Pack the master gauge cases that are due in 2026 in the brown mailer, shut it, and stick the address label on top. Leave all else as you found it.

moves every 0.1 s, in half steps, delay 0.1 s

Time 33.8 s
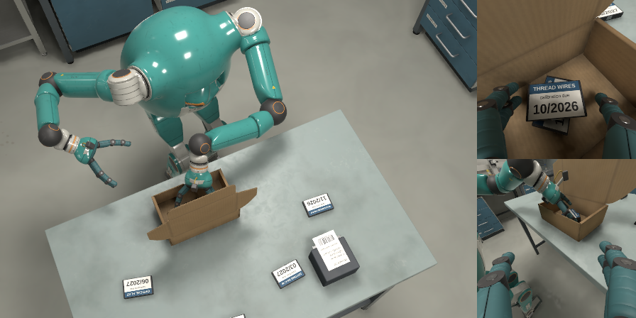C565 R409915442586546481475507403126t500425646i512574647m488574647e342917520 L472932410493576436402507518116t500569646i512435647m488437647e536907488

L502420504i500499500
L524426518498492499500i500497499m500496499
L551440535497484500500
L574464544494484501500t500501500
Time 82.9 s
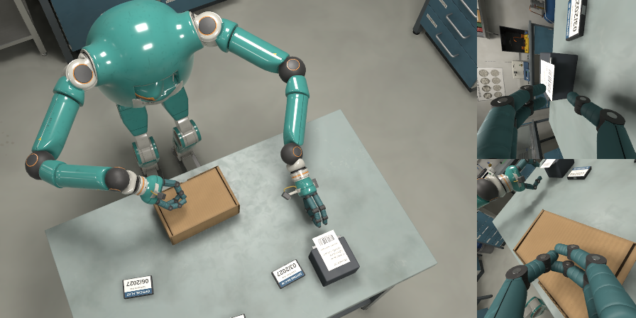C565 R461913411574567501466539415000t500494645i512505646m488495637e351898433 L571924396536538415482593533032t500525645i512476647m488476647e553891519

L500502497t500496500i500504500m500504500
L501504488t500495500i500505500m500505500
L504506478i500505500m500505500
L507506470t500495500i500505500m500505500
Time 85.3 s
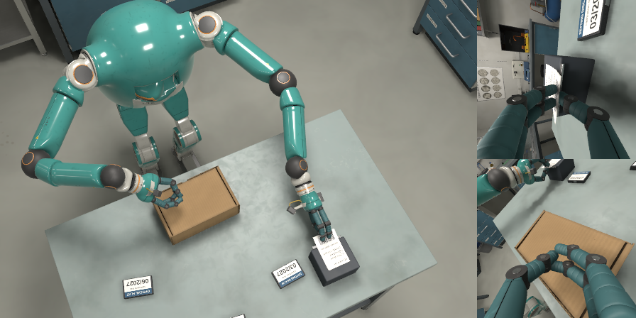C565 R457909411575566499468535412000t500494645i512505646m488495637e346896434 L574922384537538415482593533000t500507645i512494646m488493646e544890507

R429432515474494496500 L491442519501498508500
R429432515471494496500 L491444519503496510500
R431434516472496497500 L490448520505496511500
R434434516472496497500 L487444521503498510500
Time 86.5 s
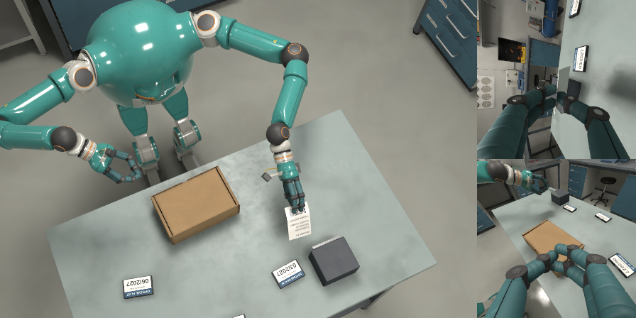C565 R429881418579558479474500403000t500494645i512505646m488495637e318876453 L549902399523546414474588540000t500507645i512494646m488493646e553876522

Lt500493497i500505498m500505499
hold
hold
B500499501
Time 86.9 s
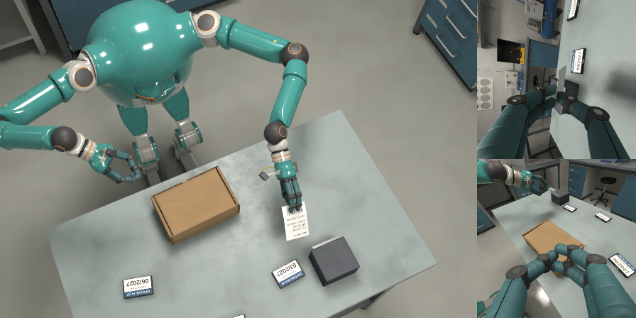C565 R429881418579558479474500403000t500494645i512505646m488496637e318876453 L548902399523546414474588540000t500507645i512494646m488493646e553876522

B499495503
B499491506
B498488508
B498485510
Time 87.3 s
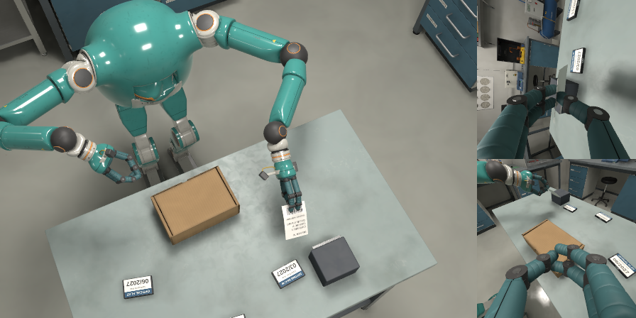C565 R429881417579558480475500403000t500494645i512505646m488496637e317876451 L548902400524546414473588540000t500507645i512494646m488493647e552876523

B497481512
B497478515
B497476517
B496473518
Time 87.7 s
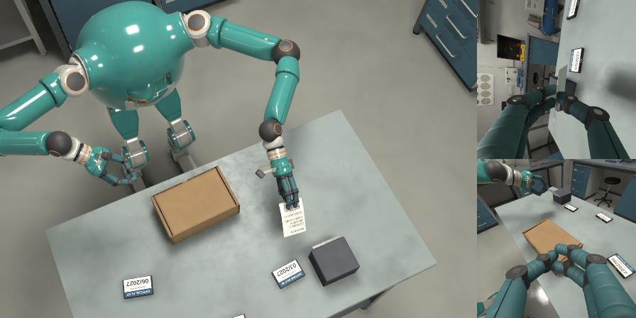C565 R426881415580558483479500402000t500494645i512505646m488496637e312876443 L545902403527546416472588539000t500507645i512494646m488493647e543876526

B496471519
B496469521
B496466522
B495465523
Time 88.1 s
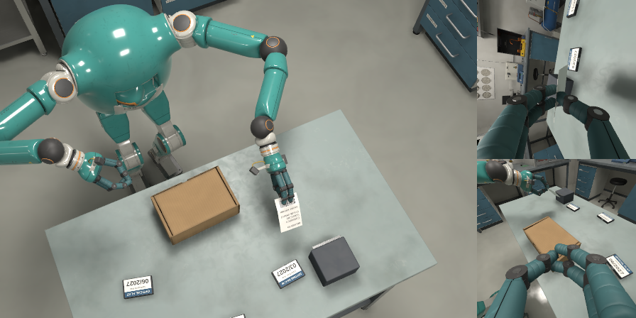C565 R422881412581558487484500401000t500494645i512505646m488496637e307876435 L542902407532546417470588537000t500507645i512494646m488493647e534876529

B495464524
B495463525
B495462525
B495462525
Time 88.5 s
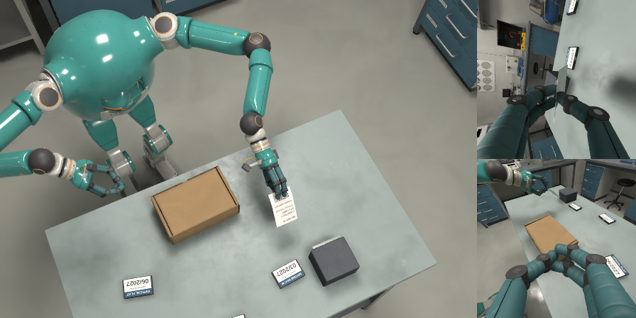C565 R417881408581558494492500400000t500494645i512505646m488496637e301876422 L537902411538546420467588535000t500507645i512494646m488493647e520876532

B495462526
B495462526
B495462525
B495463524
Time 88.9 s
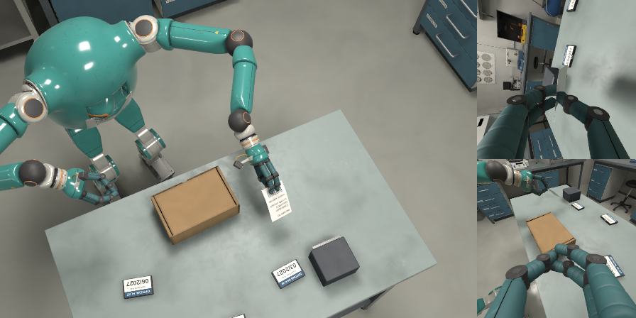C565 R412881402582558500500500400000t500494645i512505646m488496637e296876408 L532902415544546423464588532000t500507645i512494646m488493647e505876535

B495465523
B495467522
B496469521
B496471520
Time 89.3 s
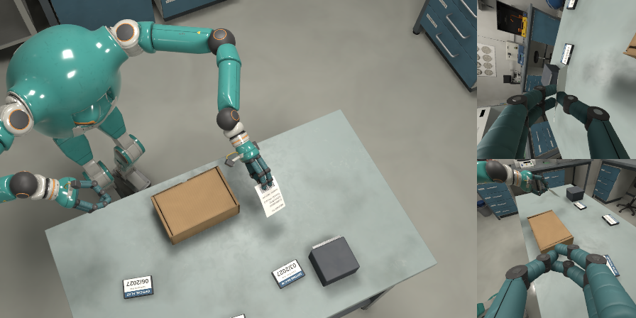C565 R408881397582558506507500400000t500494645i512505646m488496637e291876394 L526902419550546426462588530000t500507645i512494646m488493647e491876537

B496473518
B497475516
B497478514
B497482512
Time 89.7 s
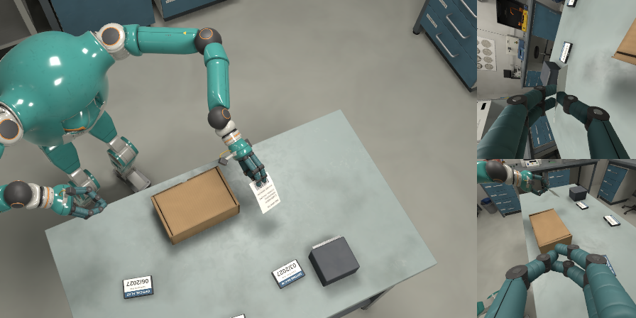C565 R405881393581558511513500401000t500494645i512505646m488496637e289876383 L522902421554546429461588527000t500507645i512494646m488493647e480876537

B498485510
B498488508
B499491506
B499495504
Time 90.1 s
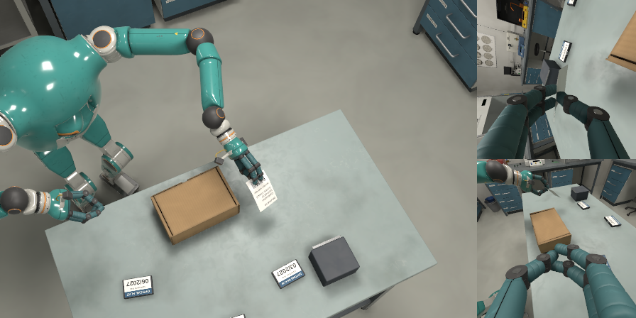C565 R404881391581558513516500401000t500494645i512505646m488496637e287876377 L519902423556546431460588526000t500507645i512494646m488493647e474876537

hold
hold
hold
hold
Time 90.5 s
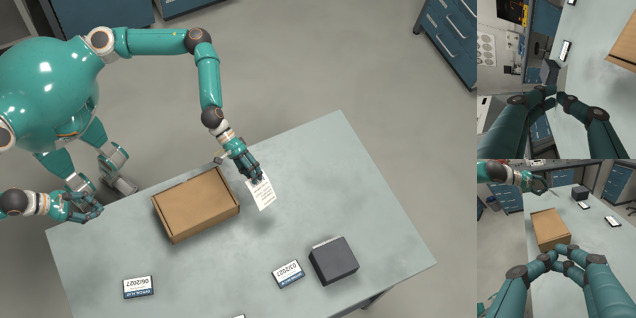C565 R403881391581558514517500401000t500494645i512505646m488496637e287876376 L519902423556546431460588526000t500507645i512494646m488493647e473876537

R503502500m500510505 L496500499
R519508501506506502500t500496500i500501500m500511505 L475498497500504500500
R539514504514512505500t500490501i500504501m500517506 L450494493500508503500
R558520505521516505500t500485502i500508501m500522507 L427488491500512503500
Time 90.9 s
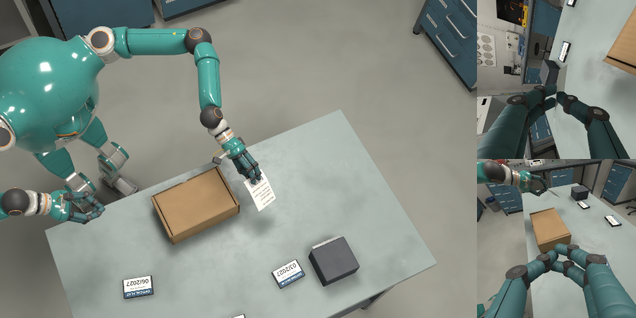C565 R405882391581558513515502401000t500494645i512505646m488496637e289877375 L517901423556546431460588526000t500507645i512494646m488493647e473876537

R568526505524518508500t500484502i500509501m500523507 L414480489500514503500
R571528508526520509500t500492500m500513504 L408476487500514503500
R573526509526520509500t500498499 L407476489499512504500
R574528507524520508500t500501499m500501502 L407480489499514504500
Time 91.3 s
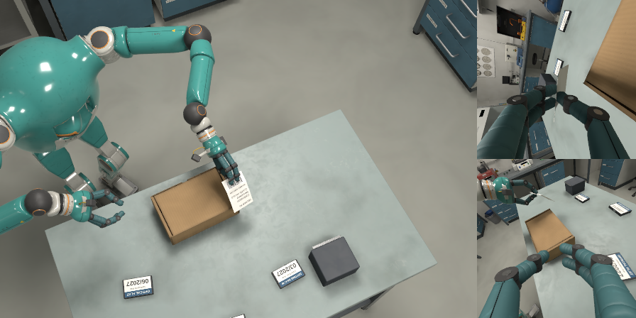C565 R419887392579560513501520402019t500479647i512514647m488517644e306884371 L498898421548547426461587530000t500507645i512494646m488493647e473873539

R574528507524522508500t500502500m500499501 L407482489500516503500
R573528509524522508500t500502500m500498501 L408494487502516504500
R573526509525522506500t500502500m500498501 L415510487502518504500
R572528506525522506500t500502500 L442526492500514503500e501504496
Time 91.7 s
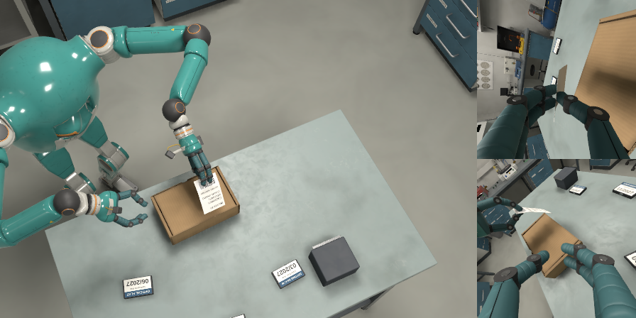C565 R436894394577563513484538409019t500481646i512515647m488518646e324888371 L477895418538549421462586535000t500507645i512494646m488493647e472871537

R572528506524522508500m500498500 L472536497500510503500
R571526508524522508500 L491526499
R568528508522522507500t500501500
R555520506518518506500m500499500
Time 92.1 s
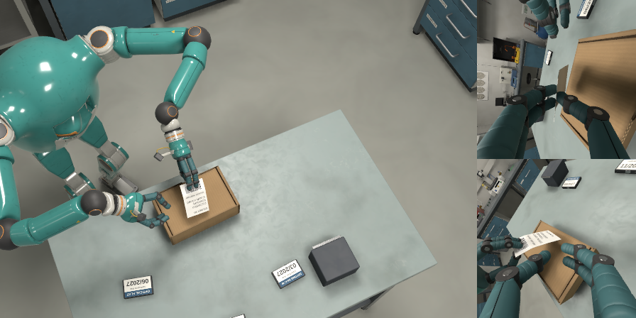C565 R452900395575565512467553422016t500483646i512515647m488517647e340891374 L469900417531550419463585538000t500507645i512494646m488493647e472873536

R539516504512512504500m500499500
R520506503506506502500m500499500
hold
hold
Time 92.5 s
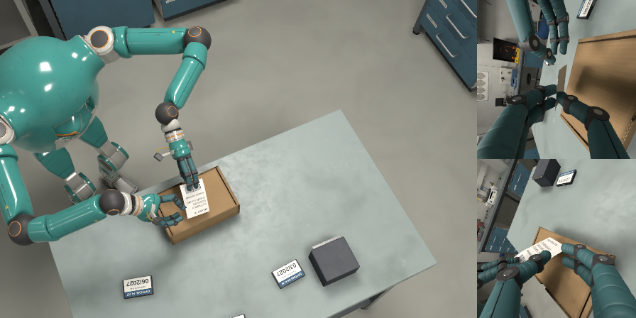C565 R461903396574566512458559431015t500483646i512515647m488516646e349893378 L469900417531550419463585538000t500507645i512494646m488493647e472873536

R498500499
Rt500505500i500495500m500496500 L499504502
Rt500506500 L496518505
R503502502t500506500i500495500m500495500 L492534507
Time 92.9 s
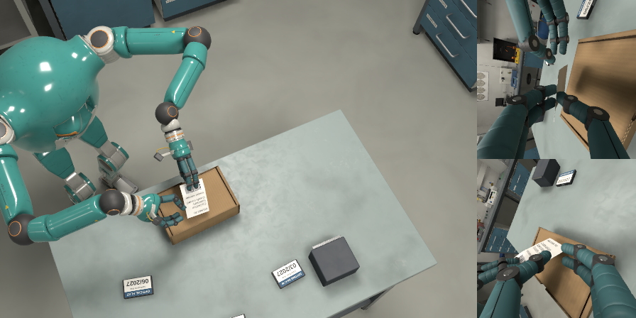C565 R461903396574566512458559431014t500484646i512515647m488515646e349893378 L469901417531550419463585538000t500507645i512494646m488493647e472873536

R515516516t500506499i500494499m500495500 L491538509
R531532532t500506500i500494500m500495500 L494532508
R539544538t500505500i500495500m500495500 L497530508
R539548538i500496500m500495500 L495528506i500504498m500506497
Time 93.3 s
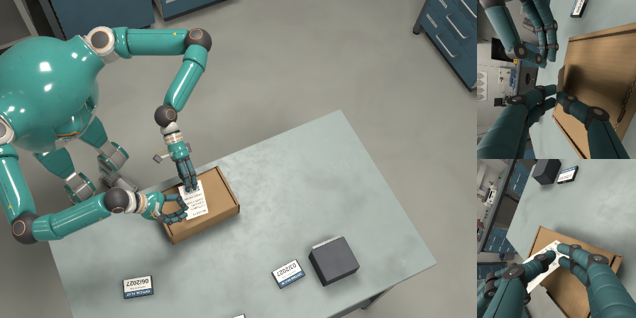C565 R464907399574566512458559431000t500492646i512508646m488509647e352894379 L467908419531550419463585538000t500507645i512494646m488493647e473877537

R530550527t500503498i500498499m500498499e521520515 L495528506
R518544516t500506497i500495498m500496498e511518508 L495530506
R511536508t500508496i500494497m500495497e504518505 L496528505
R508530506t500506498i500495498m500496499e504514505 L496524505
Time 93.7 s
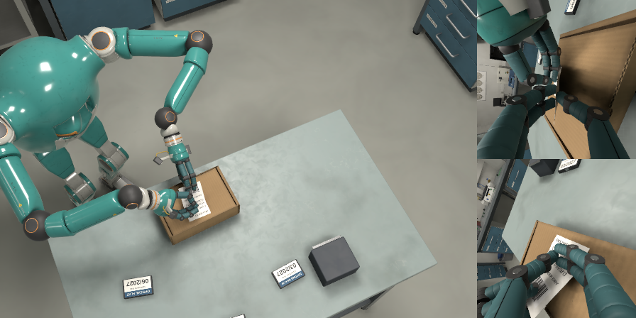C565 R471917405574566512458559431000t500495645i512505646m488505646e357899383 L466914421531550419463585538000t500507645i512493646m488494646e473881538

R506524502t500502499i500498499m500499500 L499514504
R506530502
R503528502t500503499
R505528504
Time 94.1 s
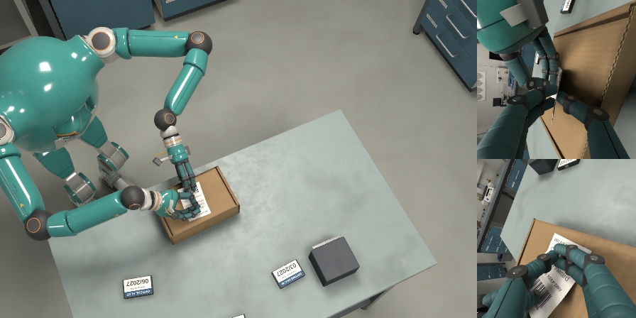C565 R472920406575565511459559431000t500495645i512504646m488501645e358901384 L466917421531550419464585538000t500507645i512495646m488492646e473883539

Li500502500m500508497
Rt500504498
Rm500504501
Rt500503498
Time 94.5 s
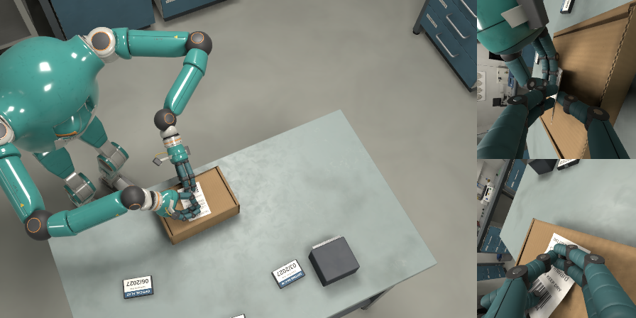C565 R472920406575566511459559431000t500494646i512504646m488500644e358901384 L465917421531550419464585539000t500507645i512495646m488492647e473883539

L506502499
hold
Rm500505502 L506502499
Rt500503499
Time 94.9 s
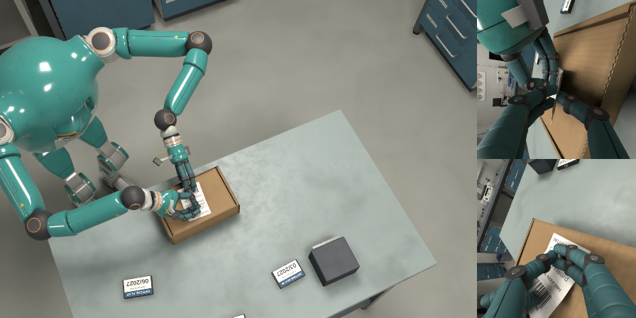C565 R472920406575566511458559431000t500494645i512504646m488500644e358901384 L466917421531550419464585539000t500507645i512495646m488492647e473883539

hold
hold
Lt500496498i500501499m500504498
Lt500501500i500500501m500501500
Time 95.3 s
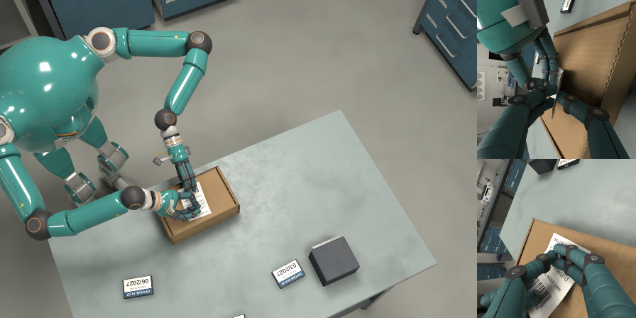C565 R472920406575566511459559431000t500493645i512504646m488500644e358901384 L466917421531550419464585539000t500507645i512495646m488492647e473883539

Rt500503499m500506502 Lt500502500i500498500m500499500
L504502498t500503500i500497500m500497500
Rt500502499 Lt500504500i500495500m500496500
Lt500508500i500490500m500492500
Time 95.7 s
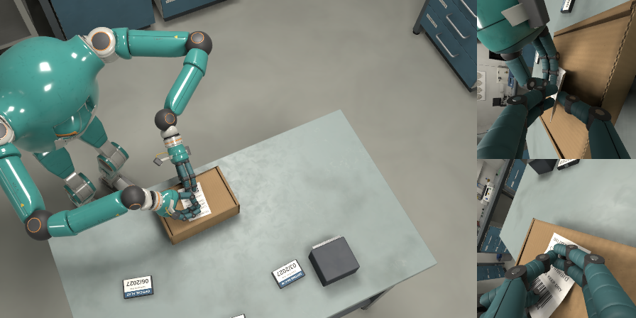C565 R472920406575566511459559431000t500493645i512504646m488500644e358901384 L466917421531550419463585538001t500510645i512493646m488490647e473883539

Lt500510500i500491500
Lt500509500i500493500
Lt500507500
hold
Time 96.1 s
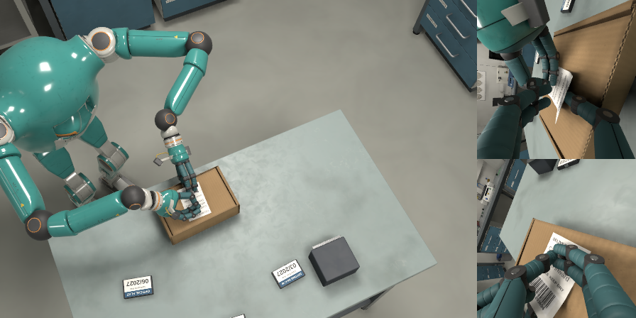C565 R472920406575566511459559431000t500493645i512503646m488500644e358901384 L466917421531550419463585538019t500520645i512484646m488484647e473883539

Rm500507502
Lt500500501
Rt500502499 L502502501
L498502506t500498501
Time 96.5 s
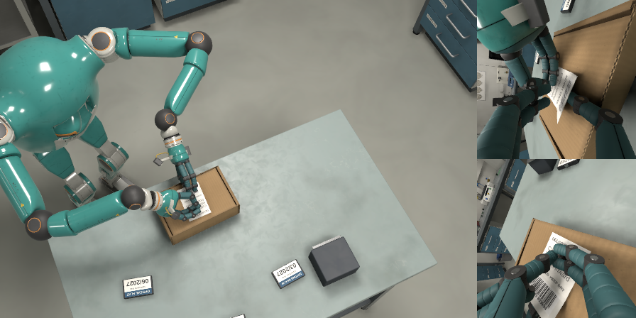C565 R472920406575566511459559431000t500493645i512503646m488500643e358901384 L466917421531550419463585538022t500522645i512483646m488483647e473883539

L499500509t500498500
L497500510t500497500
L496502512
Rt500502499i500499500m500508503 L495500514t500497499
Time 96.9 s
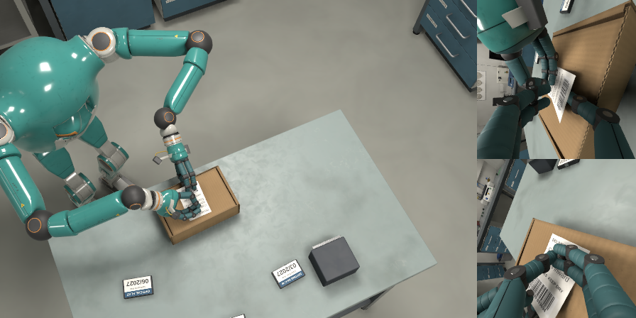C565 R472921406575566512459559431000t500493645i512503646m488499643e358901384 L465918423531550419463585538020t500521647i512483646m488483647e473883540

L495498514
Rt500502499 L495498516t500497498
Rt500502499 L495500516
Rm500511504 L495498516t500497498
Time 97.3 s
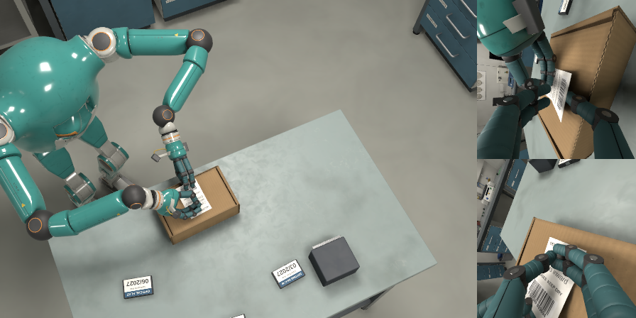C565 R473921407575566512459560431000t500492645i512503646m488497642e359901384 L464918425531550419463585538020t500520646i512483646m488483647e473883542

L493496520t500497498
Rt500502499 L490494527t500497498
L486492532502500501500
L485490534503500502500
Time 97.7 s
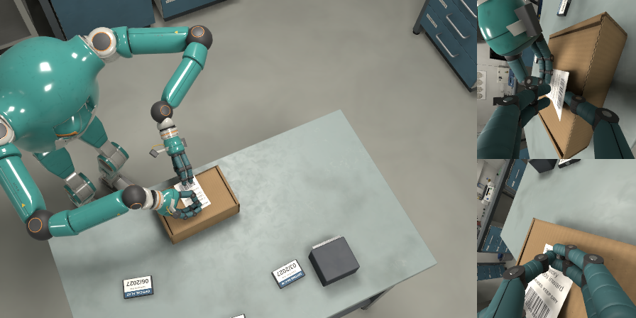C565 R473921407575565512459560431000t500491645i512503646m488497642e359901384 L462917430531550419463585538018t500519646i512483646m488483647e473882545

L488492526e495478516
Rt500502499m500512504 L495496511t500500501e499486509
Rt500501499 Lt500501501
hold
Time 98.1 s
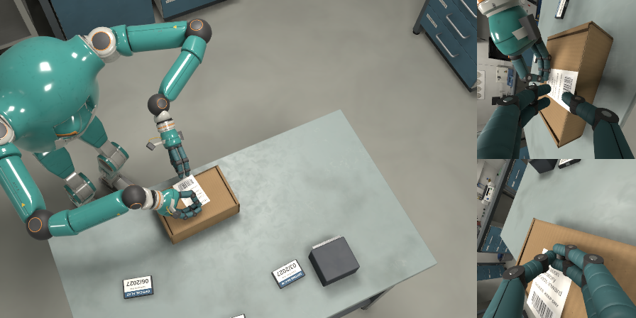C565 R473921407575565512459560431000t500491645i512503646m488497642e359901384 L460916434530551420462584539017t500517645i512483646m488483647e473879549

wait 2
Rm500513504
L500502497
hold
Rt500501499
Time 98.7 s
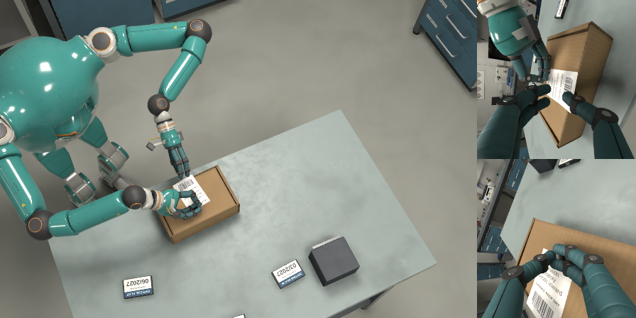C565 R473921407575565512459560431000t500491645i512503646m488497641e359901384 L459915434530551420463584539017t500517645i512483646m488483647e473879549

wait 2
L505510506
L509520514
Rm500514505 L520524517
L527522514501500498500
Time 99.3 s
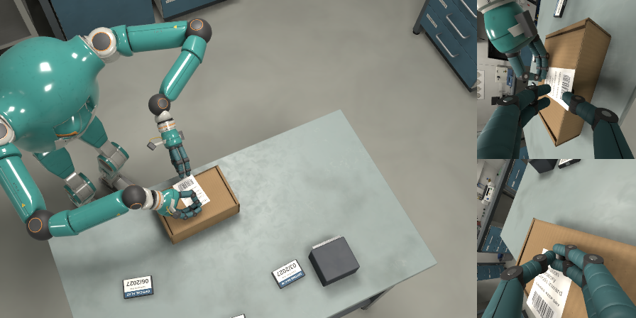C565 R473921407575565512459560431000t500490644i512503646m488497641e359901384 L460917436530551420462584539017t500517645i512483646m488483647e473880551

L524518508
L517510497
L511506491
R499522492 L507502490
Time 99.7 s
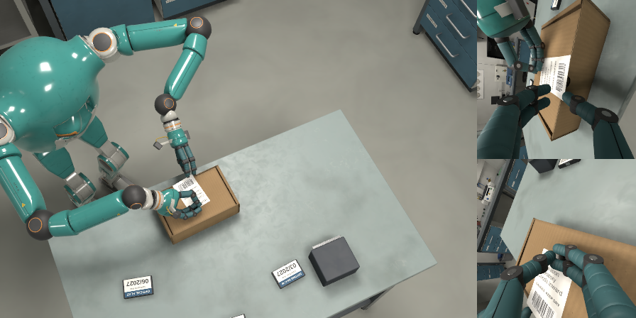C565 R473921407575565512459560431000t500490644i512503646m488497641e359901384 L465921438531551420463584540017t500517645i512483646m488483647e472881554

R500522490 L506502492
R500522490 L505502489
R501522488 L505502489
R501522491 L504502491
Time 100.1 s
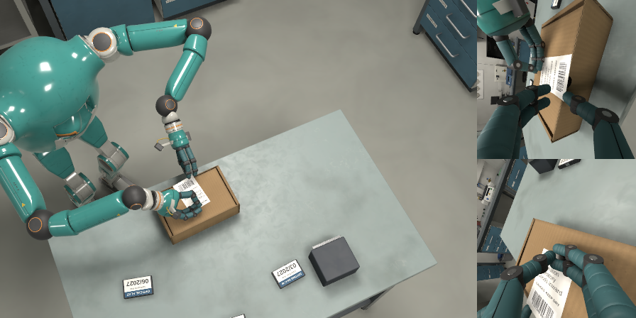C565 R473921406575565512459560431000t500490644i512503646m488497641e359901384 L466921436531551420463584540018t500518645i512483646m488483647e472881553

L505502494
Lt500500501
hold
hold
L499484502502498507500i500505500m500505500
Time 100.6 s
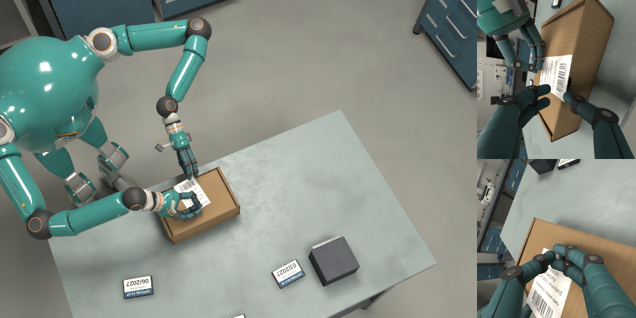C565 R473921406575565512459560431000t500490644i512503646m488497641e359901384 L466921436531551420463584540019t500519646i512483646m488483647e473881552

L496468505505494514500t500500499
L499464492509490521500m500505500
L504470471513488527500i500505500m500506500
L503488448516488529500i500505500m500506500
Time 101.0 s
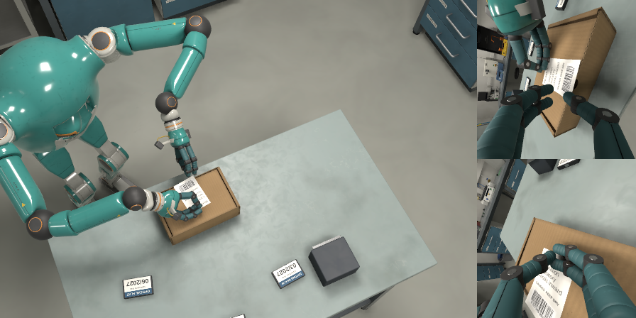C565 R473921406575565512459559431000t500490644i512503646m488497641e359901384 L466915435528559424451577542014t500519645i512488646m488488647e472877551

L503508438514488528500i500505500m500506500e502492420
L503526445512488521500i500505500m500506499e499500430
L505536459508492513500i500501500m500501499
L505536476504496508500t500496499i500502499m500503499
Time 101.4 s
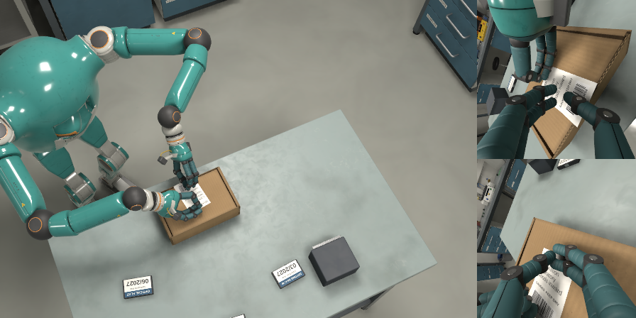C565 R473921406575565512459560431000t500490644i512503646m488497641e359901384 L466917423523571433435562544008t500519645i512493647m488494647e473875536

L505532489t500498500i500502500m500501500
L508528493t500497501
L508530496t500500502
R504518495502502501500 L504526501t500502503i500501500
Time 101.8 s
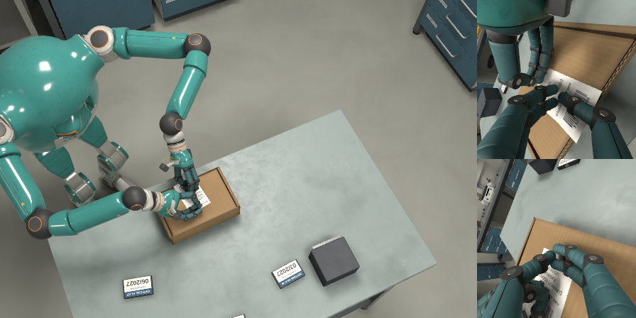C565 R473921406575565512459559431000t500490644i512503646m488497641e359901384 L466922421521572434433560543000t500509642i512495647m488495646e473877532

R507516498 L501520508t500503504
R507514498 L497520515t500503504m500500501
R506516495500502500500 L492518521t500502504m500501500
L488516526t500502504
